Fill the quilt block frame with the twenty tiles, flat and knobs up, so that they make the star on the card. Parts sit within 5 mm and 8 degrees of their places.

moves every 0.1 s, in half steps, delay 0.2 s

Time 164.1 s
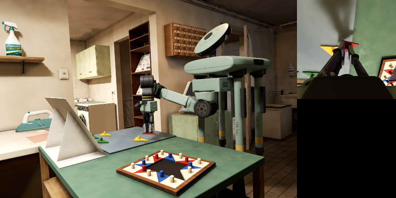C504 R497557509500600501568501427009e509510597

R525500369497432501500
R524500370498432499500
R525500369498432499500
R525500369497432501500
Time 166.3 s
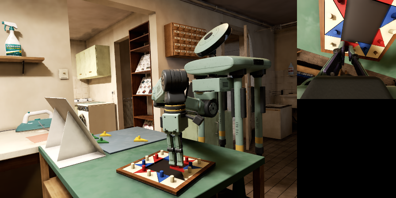C504 R518559406500600500550500586009e516517494

R498526499
R500524500500498500500
R500520500
R500516500
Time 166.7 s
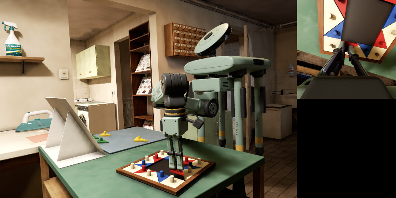C504 R517563405501600500549500587009e515518494

R500512496
R502508494
hold
R501502498
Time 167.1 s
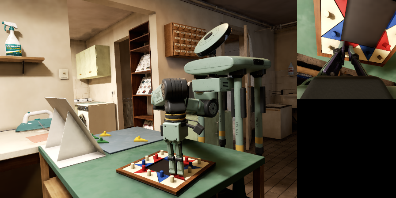C504 R517566405500600500549500587009e514520494

hold
hold
R500500500500500500515
hold
